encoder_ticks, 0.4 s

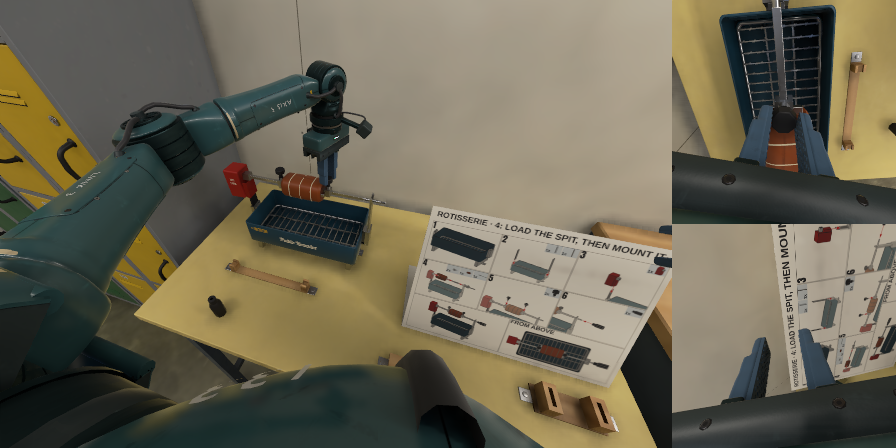R joints 79 95 -65 137 71 -57 -51, 429 -320 361, 75 14 -65, -63 -13 -76, 30. L joints 88 27 -80 62 -96 98 -73, 589 203 260, -1 0 -100, -95 30 1, 24. Torso joints 482. Base. Head 18 44. Camera 107 25 594, 68 22 -69, 31 -95 0
2946,3124,1305,3608,2861,1394,1468,30,3050,2359,1142,2758,957,3162,1218,24,482,0,0,2048,2252,2549

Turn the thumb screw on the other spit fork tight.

2946,3123,1306,3607,2861,1394,1468,30,3055,2358,1129,2754,966,3158,731,0,482,0,0,2048,2251,2548
